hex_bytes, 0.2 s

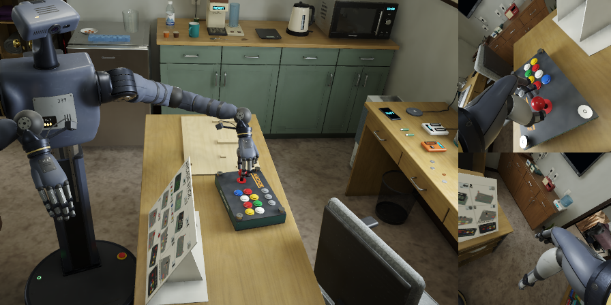R -400 778 884, 0 100 0, 63 0 -77, 96, tips 15 -12 123, 21 106 124, 4 106 125, -13 107 122, -28 104 102. L 125 1025 1412, -1 100 0, -29 0 96, 39, tips 19 -20 124, 24 -75 126, 5 -73 125, -10 -41 59, -22 -41 53. Base. Camera 1130, 4 55 83, 100 -7 0

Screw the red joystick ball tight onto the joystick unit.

8008008008008008000008008008008008008008008008008008008008008008007F68087F78087EA54F93F7EC7FF80180080080080280F80D8017F882080C81082C800800800
